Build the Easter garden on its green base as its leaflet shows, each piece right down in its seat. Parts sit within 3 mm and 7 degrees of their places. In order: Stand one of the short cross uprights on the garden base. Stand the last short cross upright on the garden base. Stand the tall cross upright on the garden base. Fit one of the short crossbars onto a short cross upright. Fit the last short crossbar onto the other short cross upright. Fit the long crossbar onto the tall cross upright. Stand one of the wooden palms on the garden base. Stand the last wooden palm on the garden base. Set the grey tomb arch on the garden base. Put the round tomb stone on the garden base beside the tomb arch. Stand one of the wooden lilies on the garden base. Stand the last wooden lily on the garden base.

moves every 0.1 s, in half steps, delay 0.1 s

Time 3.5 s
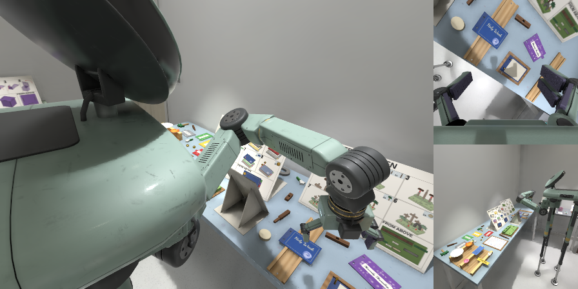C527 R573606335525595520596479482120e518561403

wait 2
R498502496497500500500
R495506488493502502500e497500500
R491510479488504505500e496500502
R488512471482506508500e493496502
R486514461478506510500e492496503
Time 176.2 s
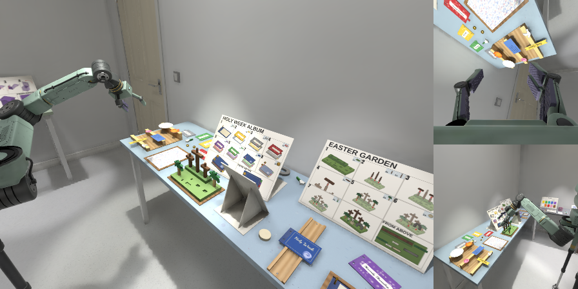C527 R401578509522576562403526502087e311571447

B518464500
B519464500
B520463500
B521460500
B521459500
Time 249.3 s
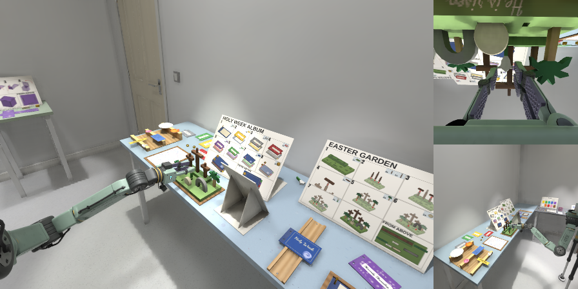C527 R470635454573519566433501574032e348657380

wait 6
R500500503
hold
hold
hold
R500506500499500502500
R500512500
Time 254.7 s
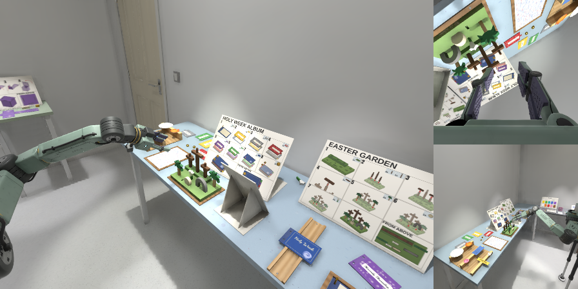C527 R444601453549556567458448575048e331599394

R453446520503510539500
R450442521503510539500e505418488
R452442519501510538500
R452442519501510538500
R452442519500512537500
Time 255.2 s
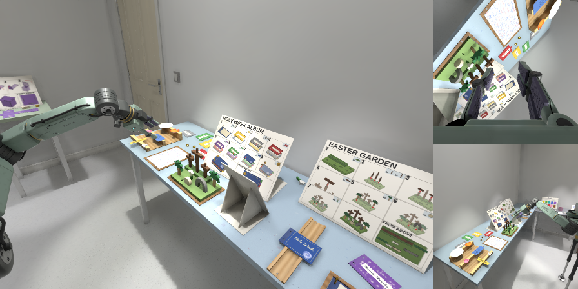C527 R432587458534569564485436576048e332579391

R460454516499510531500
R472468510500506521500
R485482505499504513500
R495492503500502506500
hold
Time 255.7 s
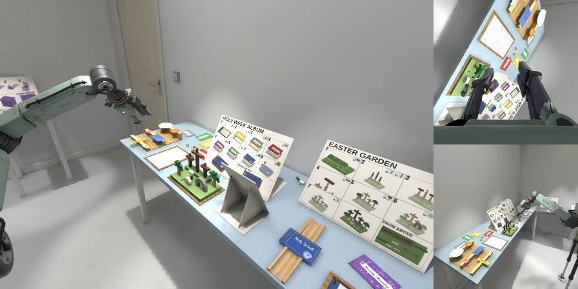C527 R423577461522575562506436576048e335569390

hold
hold
B501500500
B503497500
B505494500
B508491500
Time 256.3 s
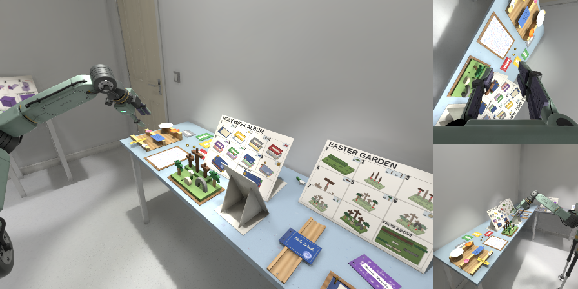C527 R423576461522575562507436576048e336569390

R500500500 B511488500
B514484500
B517481500
B519478500
B521476500
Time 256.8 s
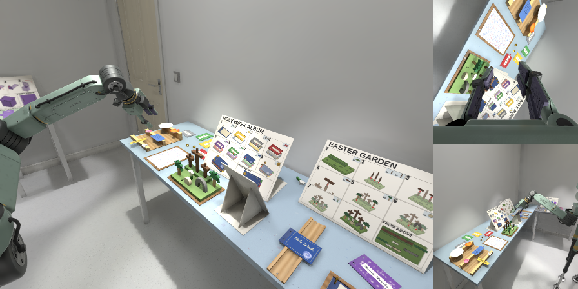C527 R432577460522575562507436576048e345569389

B524472501
B527470501
B529467500
B530466500
B532463500
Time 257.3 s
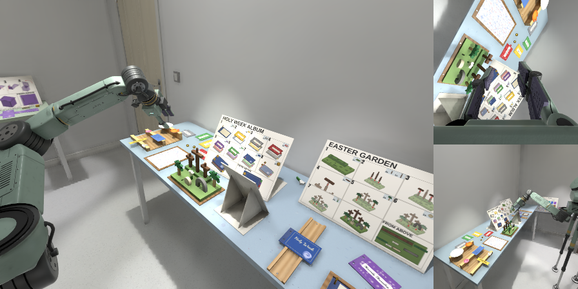C527 R454577458522575562506436576048e368569386

B534461500
B536459500
B538458501
B539457501
B540455500
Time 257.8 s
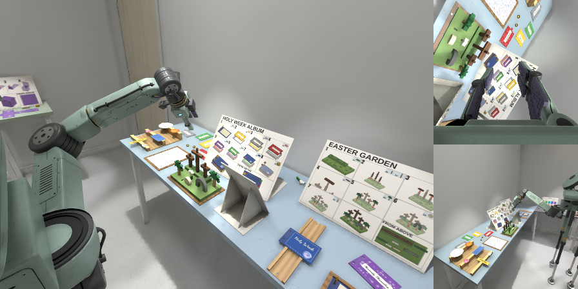C527 R478577455521575562506436576048e390569383

B541453500
B542452500
B542452501
B542452500
B543451500
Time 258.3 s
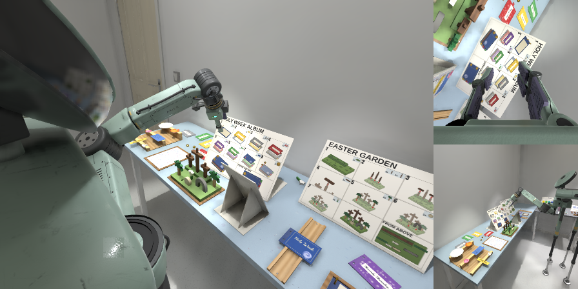C527 R509577451521575562506436576048e422569379

R501500498 B543452500
B542453501
B541454501
B541453501
B541454500
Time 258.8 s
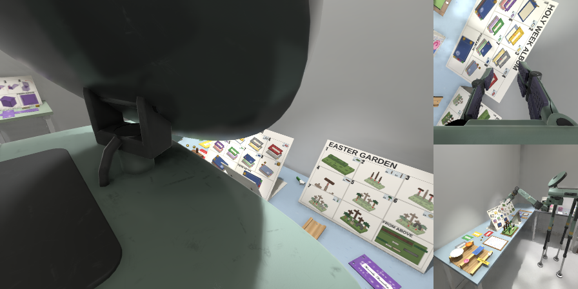C527 R541577448521575562506436576048e454569376

B539455500
B538457500
B537458500
B535461500
B533463500
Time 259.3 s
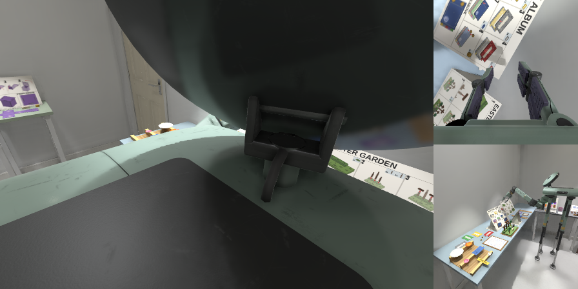C527 R574577444521575562506436576048e489569372

B531464501
B529467501
B527469500
B525473500
B522475500
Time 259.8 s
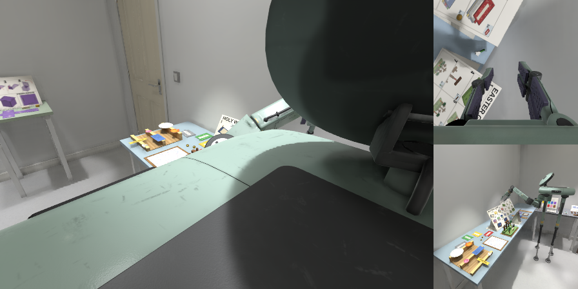C527 R595577441521575562506436576048e508569369

B520477500
B517480500
B515484500
B512487500
B508490500
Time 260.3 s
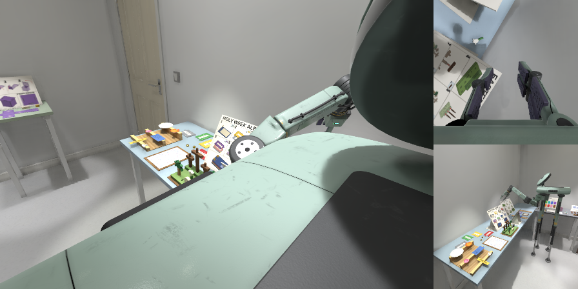C527 R610577440521575562506436576048e522569368

B506493500
hold
hold
hold
hold
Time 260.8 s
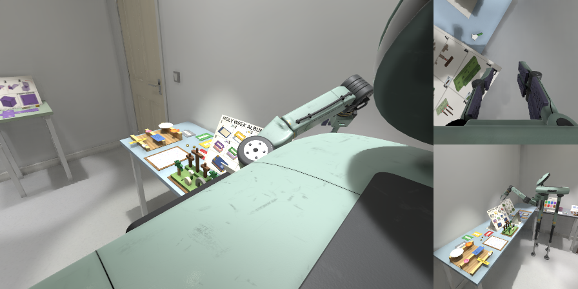C527 R614577440521576562506436576048e526569367

hold
hold
hold
R498506506497504503500
R495514515495508509500
R491528526491516516500
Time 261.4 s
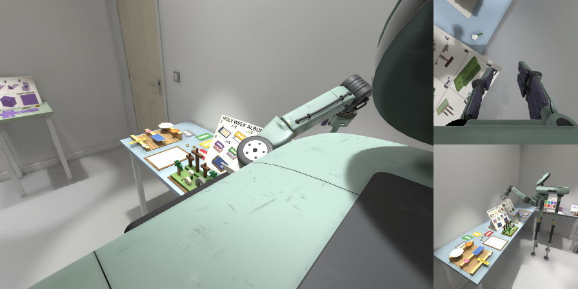C527 R614577440521576562507436576048e527569368

R488538532489522519500
R484544539486526522500
R485546542485528524500
R485548542485528524500
R486548541484530521500e535510520
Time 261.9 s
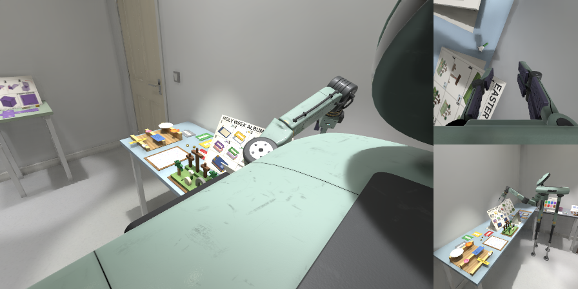C527 R610586448518585549533448579048e532572372

R486546538483530520500e538506517
R488544532483532520500
R492542522484534518500
R495542515484534515500
R494542510484534512500
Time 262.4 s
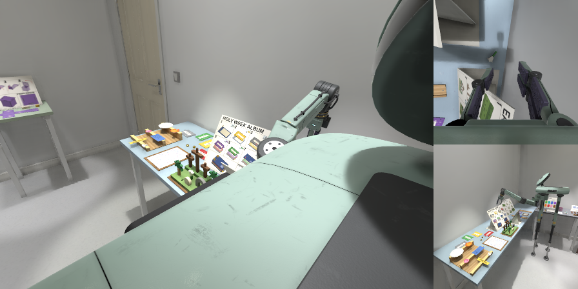C527 R607599457513595529565470570048e544575378

R495542509484534512500
R496540510484534512500
R496540510484534510500
R496548505482534508500
R496556499481534507500
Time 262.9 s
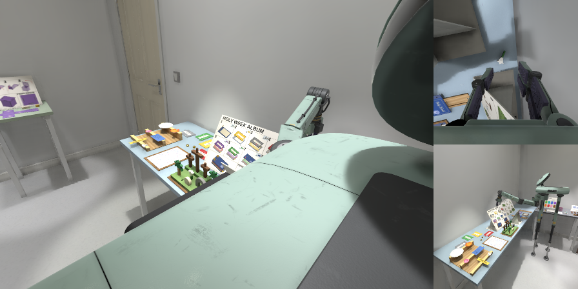C527 R606609460510599512584485553048e554578381

R498566493481532507500
R499576489481532507500e532528506
R502584483482530506500e523532510
R503578484483526504500
R507576485487520502500
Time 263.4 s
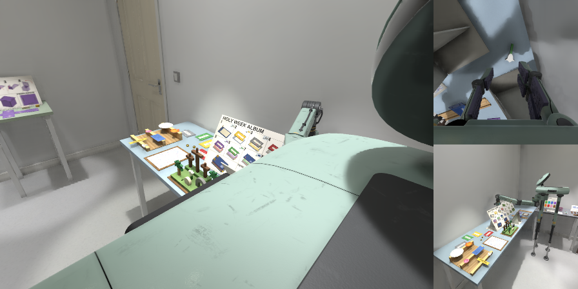C527 R605627458505600492596497528048e563585383

R510566488492512501500
R511550491
R510530495
R506514500500500500500
hold
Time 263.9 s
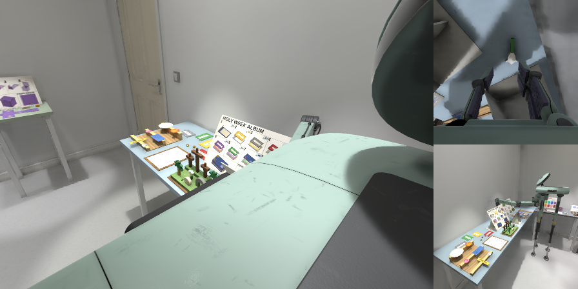C527 R608642455503599485598500518048e565594385

R500500500
hold
hold
hold
hold
R507514498500500500496
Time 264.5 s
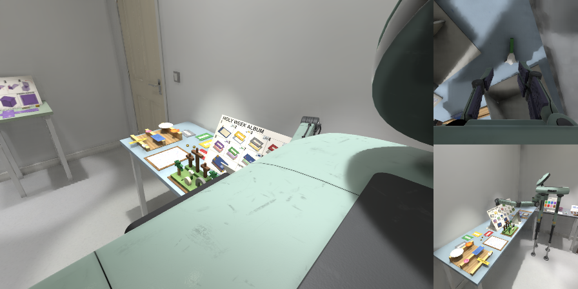C527 R608642455503599485598500518048e565594385

R514528496
R518538494
R517536493
R511532496
R504528498e500508503
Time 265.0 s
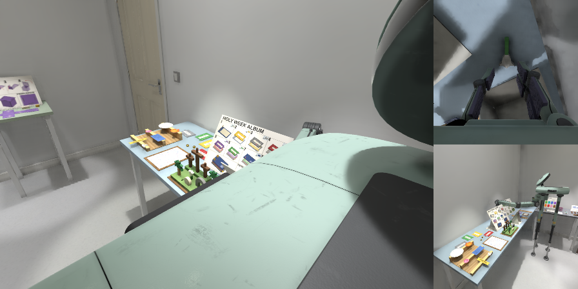C527 R611649454503599485598500518044e565598385

R500522500
R497514500
hold
R500502500
R500500500500500500460
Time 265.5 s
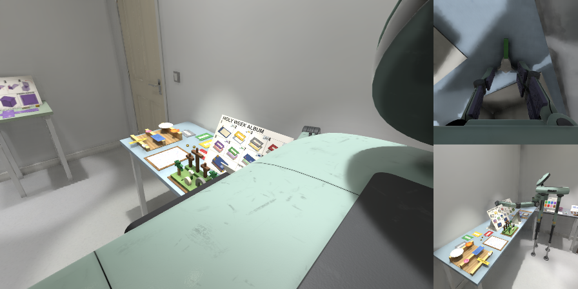C527 R611653454503599485598500518044e565599385

R500500500500500500460
R500500500500500500460
R500500500500500500463
hold
R500500500
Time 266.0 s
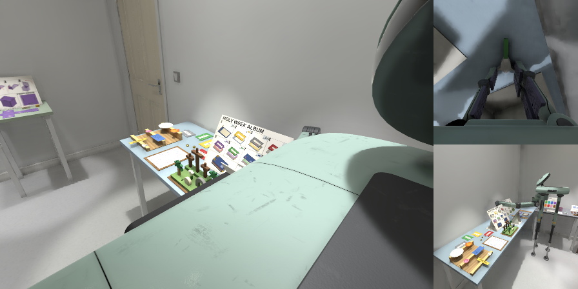C527 R611653454503599485598500518033e565599385

hold
hold
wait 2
R497490500
R493476502
R486454504
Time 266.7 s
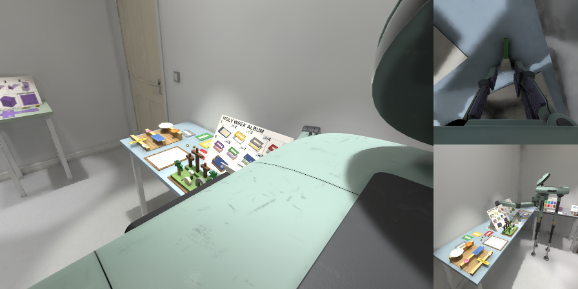C527 R611652454503599485598500518032e565599385

R479440506
R477428509500498500500
R477426509502496501500
R481426516507492501500
R483434520513490501500e490458496
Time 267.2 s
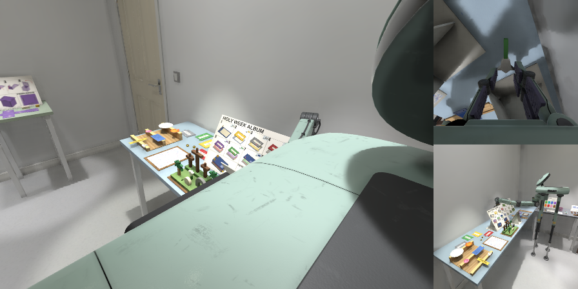C527 R605634456503599487598500521032e565590384

R486436525515486497500e485460493
R486438528518482497500
R490442523520480496500
R496442517520478496500
R499444507518472494500
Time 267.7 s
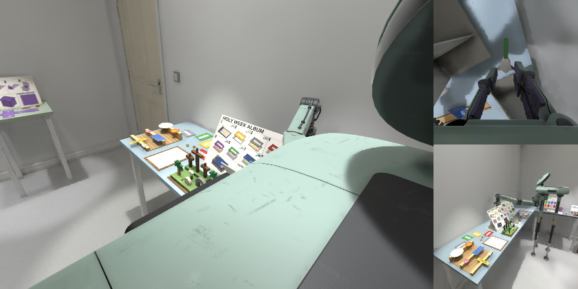C527 R603618462506600504593493536032e559581382

R505450497517470493500
R507454492518468492500e447480485
R509452489518468489500
R508452488516468488500
R508452488517468486500
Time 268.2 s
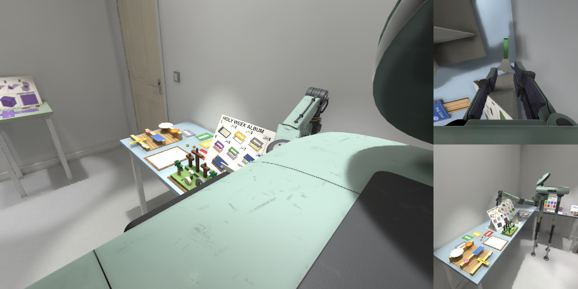C527 R604606461510597520580480556032e549577380

R508452488517468486500
R510452485516468485500
R511452478514470483500e465480480
R512454471516470482500
R512454465517470480500
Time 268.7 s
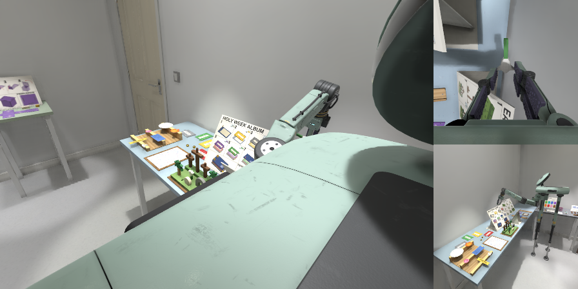C527 R607593455515591540555459572032e537572374

R514454462516472479500
R516456461514472478500
R514454459515472476500
R513456461514474478500e470488479
R512460465513478479500e477484480
